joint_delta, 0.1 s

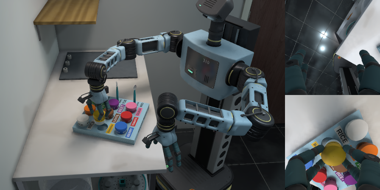R joints 90 16 -79 55 -96 99 -59, 597 -123 923, -1 0 -100, 12 -99 0, 38, tips 19 -25 130, 19 29 130, -19 29 130, -19 -25 131. L joints 88 44 -75 85 -93 104 -49, 532 238 948, 0 0 -100, 0 -100 0, 112, tips 19 66 131, 19 -66 131, -19 -66 131, -19 66 131. Torso joints 610. Base. Camera 988 715 1676, -49 -65 -58, -81 59 2

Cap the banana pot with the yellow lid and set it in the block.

R492484498495497486504486t500512496i500480495m501479494r500520493 B500500500
